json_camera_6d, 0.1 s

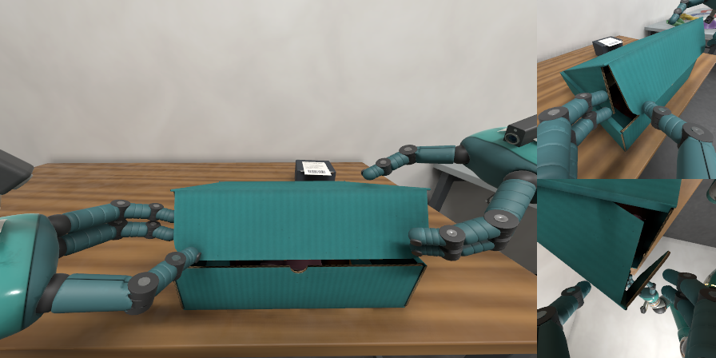R 153 25 214, -87 40 30, 3 64 -77, 89, tips 0 -54 146, 12 53 146, -12 52 147. L -107 69 202, 63 9 77, 69 39 -61, 40, tips 0 29 145, 12 -31 147, -12 -26 147. Base. Head 0 24. Camera 1074, 0 -91 -40
{"right": {"position": [0.153, 0.025, 0.214], "rotation": [0.493, 0.656, 0.572, 0.032, 0.643, -0.765], "gripper": 0.089, "thumb": [0.000, -0.054, 0.146], "index": [0.012, 0.053, 0.146], "middle": [-0.012, 0.052, 0.147]}, "left": {"position": [-0.107, 0.069, 0.202], "rotation": [0.357, -0.915, -0.189, 0.691, 0.395, -0.606], "gripper": 0.040, "thumb": [0.000, 0.029, 0.145], "index": [0.012, -0.031, 0.147], "middle": [-0.012, -0.026, 0.147]}, "base": [0.000, 0.000, 0.000], "head": [0.000, 0.416]}

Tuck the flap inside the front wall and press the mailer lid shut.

{"right": {"position": [0.153, 0.025, 0.214], "rotation": [0.494, 0.655, 0.571, 0.031, 0.643, -0.765], "gripper": 0.084, "thumb": [0.000, -0.049, 0.146], "index": [0.012, 0.046, 0.146], "middle": [-0.012, 0.046, 0.147]}, "left": {"position": [-0.107, 0.069, 0.202], "rotation": [0.357, -0.915, -0.190, 0.691, 0.395, -0.606], "gripper": 0.039, "thumb": [0.000, 0.028, 0.145], "index": [0.012, -0.030, 0.147], "middle": [-0.012, -0.026, 0.147]}, "base": [0.000, 0.000, 0.000], "head": [0.000, 0.416]}
